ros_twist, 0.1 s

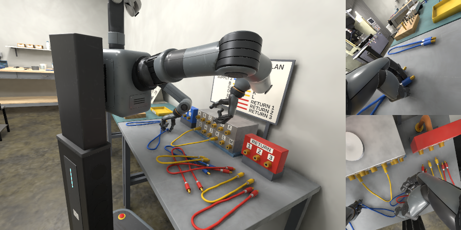R 368 -329 1055, -9 86 -49, 4 -49 -87, 48, tips 17 15 124, 26 79 125, 6 79 125, -13 40 67. L 449 16 839, -2 5 -100, 26 -96 -5, 24, tips 17 -27 123, 25 -68 125, 6 -66 124, -13 -40 67. Base. Camera -397 -628 1279, 77 56 -30, 60 -80 8

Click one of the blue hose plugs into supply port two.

right_twist: {linear: {x: 0.000, y: 0.000, z: 0.000}, angular: {x: 0.00, y: 0.00, z: 0.00}}
right_gripper: {position: 0.048}
right_thumb: {thumb_x: 0.000, thumb_y: 0.000, thumb_z: 0.000}
right_index: {index_x: 0.000, index_y: 0.000, index_z: 0.000}
right_middle: {middle_x: 0.000, middle_y: 0.000, middle_z: 0.000}
right_ring: {ring_x: 0.000, ring_y: 0.000, ring_z: 0.000}
left_twist: {linear: {x: 0.000, y: -0.002, z: -0.003}, angular: {x: 0.00, y: 0.00, z: 0.00}}
left_gripper: {position: 0.014}
left_thumb: {thumb_x: -0.020, thumb_y: 0.201, thumb_z: 0.055}
left_index: {index_x: 0.009, index_y: -0.087, index_z: 0.027}
left_middle: {middle_x: 0.000, middle_y: -0.078, middle_z: 0.032}
left_ring: {ring_x: 0.000, ring_y: 0.000, ring_z: 0.037}
cmd_vel: {linear: {x: 0.000, y: 0.000}, angular: {z: 0.00}}
